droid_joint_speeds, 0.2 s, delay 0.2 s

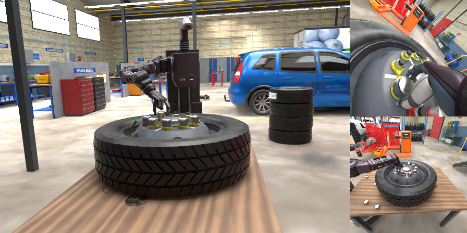R joints 74 47 -75 74 100 -59 -38, 585 -194 243, 0 1 -100, 54 84 1, 55, tips 13 5 105, 20 73 106, 5 73 105, -8 35 52, -18 33 47. Torso joints 696. Base. Camera 1972 -243 463, -98 8 -17, 9 100 -3

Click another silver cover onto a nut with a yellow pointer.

[0.14, 0.24, -0.06, 0.27, 0.15, -0.10, -0.01, 0.34, 0.000, 0.000, 0.000, 0.000, 0.000, 0.000, 0.000, 0.000, 0.000, 0.000, 0.000, 0.007, 0.002, 0.001, 0.006, 0.001, 0.000, 0.000, 0.00]
